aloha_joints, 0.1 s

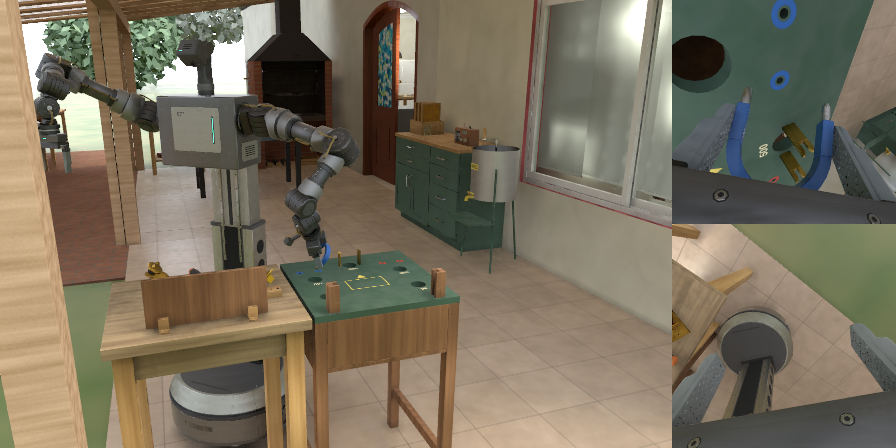R joints 131 40 -127 108 -72 26 152, 501 -332 405, 0 0 -100, 0 -100 0, 110. L joints 64 74 -113 105 -75 3 55, 158 510 78, -58 -7 -81, -72 -41 56, 82. Torso joints 881. Base. Camera 1910 1307 747, -89 -37 -28, -38 92 -1
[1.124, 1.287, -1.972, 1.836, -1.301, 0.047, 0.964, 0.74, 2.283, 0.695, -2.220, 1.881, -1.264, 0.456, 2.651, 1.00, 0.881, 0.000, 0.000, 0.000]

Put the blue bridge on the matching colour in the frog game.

[1.091, 1.308, -1.935, 1.816, -1.277, 0.117, 1.270, 0.65, 2.283, 0.696, -2.220, 1.881, -1.264, 0.456, 2.650, 1.00, 0.881, 0.000, 0.000, 0.000]
